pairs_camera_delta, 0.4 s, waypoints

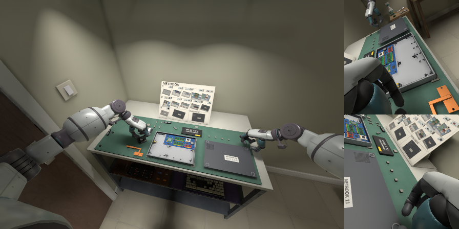R 481 202 791, -7 78 63, -58 -54 61, 10, tips 24 37 133, 26 80 135, 9 54 93. L -207 155 828, 0 81 59, -100 -4 6, 0, tips 24 -42 133, 28 -68 136, 9 -54 93. Base. Head 13 41. Camera 722, 0 -76 -65

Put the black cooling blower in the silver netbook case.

R: position x=+0 y=+0 z=+0 grip=+1 thumb thumb_x=+0 thumb_y=+0 thumb_z=+0 index index_x=+0 index_y=+0 index_z=+0 middle middle_x=+0 middle_y=+0 middle_z=-1 | L: position x=+0 y=-1 z=+1 rotation rx=+0.0 ry=+2.3 rz=+2.0 grip=+4 thumb thumb_x=+0 thumb_y=+2 thumb_z=+0 index index_x=-1 index_y=-9 index_z=+0 middle middle_x=+0 middle_y=+0 middle_z=+0 | base forward=+0 left=+0 turn_left=+0.0 | head pan=-0.1 tilt=+0.0
